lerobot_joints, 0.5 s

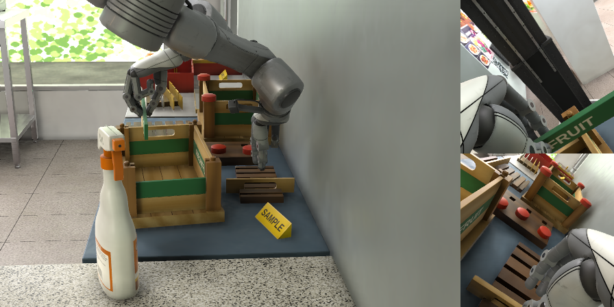R joints 48 46 -69 79 104 -40 -57, 643 -201 880, 2 7 -100, 22 97 7, 13, tips 16 36 134, 26 65 136, 7 65 135, -11 44 71. L joints 75 11 -98 65 -56 84 55, 409 -77 979, -12 2 -99, 99 -7 -12, 2, tips 17 -41 134, 26 -59 135, 7 -60 135, -11 -46 60. Torso joints 910. Base. Camera 229 -1401 1336, 26 91 -33, 96 -27 1
{"right_j1.pos": 48.3, "right_j2.pos": 46.5, "right_j3.pos": -68.5, "right_j4.pos": 78.8, "right_j5.pos": 104.0, "right_j6.pos": -40.1, "right_j7.pos": -57.0, "right_grip.pos": 12, "right_thumb_x.pos": 16.1, "right_thumb_y.pos": 35.9, "right_thumb_z.pos": 134.3, "right_index_x.pos": 25.8, "right_index_y.pos": 64.9, "right_index_z.pos": 135.6, "right_middle_x.pos": 7.1, "right_middle_y.pos": 65.1, "right_middle_z.pos": 135.2, "right_ring_x.pos": -10.7, "right_ring_y.pos": 43.7, "right_ring_z.pos": 71.2, "left_j1.pos": 74.6, "left_j2.pos": 11.1, "left_j3.pos": -97.7, "left_j4.pos": 65.2, "left_j5.pos": -56.5, "left_j6.pos": 84.2, "left_j7.pos": 55.2, "left_grip.pos": 2, "left_thumb_x.pos": 17.0, "left_thumb_y.pos": -40.7, "left_thumb_z.pos": 133.8, "left_index_x.pos": 26.3, "left_index_y.pos": -58.5, "left_index_z.pos": 135.2, "left_middle_x.pos": 6.8, "left_middle_y.pos": -59.7, "left_middle_z.pos": 134.7, "left_ring_x.pos": -10.7, "left_ring_y.pos": -46.3, "left_ring_z.pos": 60.3, "t1.pos": 909.8, "forward.pos": 0.0, "left.pos": 0.0, "turn_left.pos": 0.0}

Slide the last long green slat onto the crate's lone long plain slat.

{"right_j1.pos": 48.4, "right_j2.pos": 46.4, "right_j3.pos": -68.6, "right_j4.pos": 78.8, "right_j5.pos": 103.9, "right_j6.pos": -40.1, "right_j7.pos": -56.8, "right_grip.pos": 13, "right_thumb_x.pos": 16.1, "right_thumb_y.pos": 35.5, "right_thumb_z.pos": 134.3, "right_index_x.pos": 25.7, "right_index_y.pos": 64.1, "right_index_z.pos": 135.6, "right_middle_x.pos": 7.1, "right_middle_y.pos": 64.7, "right_middle_z.pos": 135.2, "right_ring_x.pos": -10.6, "right_ring_y.pos": 43.7, "right_ring_z.pos": 71.3, "left_j1.pos": 75.4, "left_j2.pos": -0.1, "left_j3.pos": -97.3, "left_j4.pos": 54.2, "left_j5.pos": -55.2, "left_j6.pos": 84.2, "left_j7.pos": 55.9, "left_grip.pos": 0, "left_thumb_x.pos": 18.8, "left_thumb_y.pos": -57.1, "left_thumb_z.pos": 127.4, "left_index_x.pos": 23.8, "left_index_y.pos": -50.1, "left_index_z.pos": 132.4, "left_middle_x.pos": 5.8, "left_middle_y.pos": -52.2, "left_middle_z.pos": 130.8, "left_ring_x.pos": -10.7, "left_ring_y.pos": -45.5, "left_ring_z.pos": 60.9, "t1.pos": 909.8, "forward.pos": 0.0, "left.pos": 0.0, "turn_left.pos": 0.0}
